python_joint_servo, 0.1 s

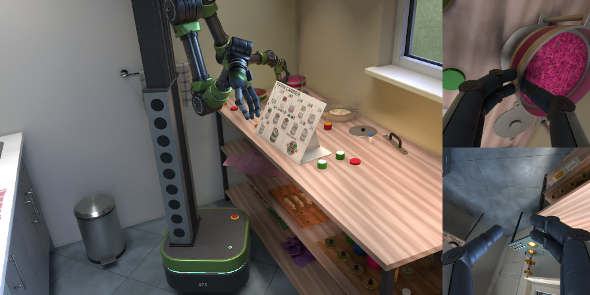R joints 47 9 133 -38 -89 -128, 351 -620 1234, 28 -42 -87, 36 88 -31, 36, tips 0 -27 145, 12 26 147, -12 26 147. L joints 54 16 65 26 -25 150, 468 691 889, 24 20 -95, 71 63 31, 0, tips 0 7 144, 12 -7 146, -12 -6 146. Torso joints 779. Base. Camera 461 -1870 1762, -15 88 -45, 99 12 -9
right.servo_j([0.814, 0.164, 2.323, -0.668, -1.553, -2.240])
right.gripper.move(0.036)
right.move_thumb(0.000, -0.027, 0.145)
right.move_index(0.012, 0.026, 0.147)
right.move_middle(-0.012, 0.026, 0.147)
left.servo_j([0.934, 0.282, 1.128, 0.452, -0.441, 2.626])
left.gripper.move(0.000)
left.move_thumb(0.000, 0.007, 0.144)
left.move_index(0.012, -0.007, 0.146)
left.move_middle(-0.012, -0.006, 0.146)
torso.move(0.779)
base.move(0.000, 0.000, 0.000)

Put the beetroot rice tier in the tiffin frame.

right.servo_j([0.815, 0.164, 2.322, -0.667, -1.552, -2.240])
right.move_thumb(0.000, -0.027, 0.146)
left.servo_j([0.934, 0.325, 0.940, 0.661, -0.307, 2.403])
left.move_thumb(0.000, -0.030, 0.114)
left.move_index(0.012, 0.024, 0.126)
left.move_middle(-0.012, 0.024, 0.126)
